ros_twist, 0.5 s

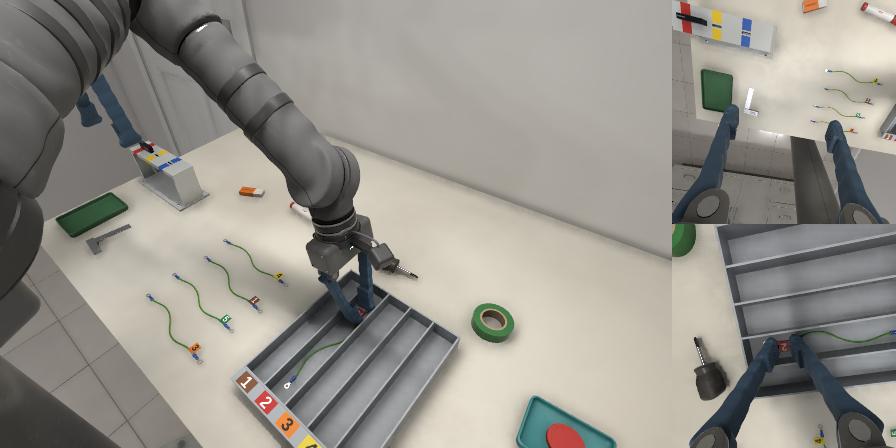R 322 -433 21, -10 -21 -97, -90 44 -1, 16. L 415 31 262, 0 0 -100, -37 -93 0, 124. Camera -29 -521 529, 71 24 -66, 27 -96 -5

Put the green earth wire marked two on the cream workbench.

right_twist: {linear: {x: -0.003, y: -0.008, z: -0.001}, angular: {x: 0.00, y: 0.00, z: 0.00}}
right_gripper: {position: 0.016}
left_twist: {linear: {x: 0.000, y: 0.000, z: 0.000}, angular: {x: 0.00, y: 0.00, z: 0.00}}
left_gripper: {position: 0.124}
